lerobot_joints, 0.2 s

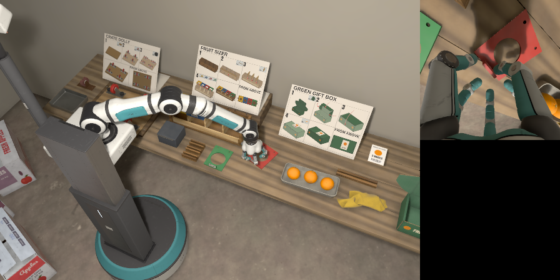R joints 62 71 58 8 45 42, 415 -619 72, 14 -5 -99, -34 -94 0, 66, tips 0 -49 147, 23 -8 147, 22 30 147, -21 30 147, -23 -8 147. Torso joints 824. Base. Camera -664 -1002 1653, 54 32 -78, 43 -90 -7
{"j1.pos": 62.2, "j2.pos": 71.3, "j3.pos": 57.8, "j4.pos": 8.1, "j5.pos": 44.9, "j6.pos": 42.0, "grip.pos": 42, "thumb_x.pos": 0.0, "thumb_y.pos": -48.9, "thumb_z.pos": 147.0, "index_x.pos": 22.8, "index_y.pos": -7.6, "index_z.pos": 146.7, "middle_x.pos": 21.8, "middle_y.pos": 30.0, "middle_z.pos": 146.6, "ring_x.pos": -21.4, "ring_y.pos": 29.6, "ring_z.pos": 146.9, "little_x.pos": -23.2, "little_y.pos": -7.7, "little_z.pos": 146.9, "t1.pos": 824.0, "forward.pos": 0.0, "left.pos": 0.0, "turn_left.pos": 0.0}

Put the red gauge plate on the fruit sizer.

{"j1.pos": 62.0, "j2.pos": 74.2, "j3.pos": 55.5, "j4.pos": 8.2, "j5.pos": 44.4, "j6.pos": 42.0, "grip.pos": 41, "thumb_x.pos": 0.0, "thumb_y.pos": -48.8, "thumb_z.pos": 147.0, "index_x.pos": 23.1, "index_y.pos": -7.1, "index_z.pos": 146.9, "middle_x.pos": 21.5, "middle_y.pos": 29.9, "middle_z.pos": 146.7, "ring_x.pos": -21.4, "ring_y.pos": 29.3, "ring_z.pos": 146.8, "little_x.pos": -23.8, "little_y.pos": -7.4, "little_z.pos": 146.2, "t1.pos": 823.9, "forward.pos": 0.0, "left.pos": 0.0, "turn_left.pos": 0.0}
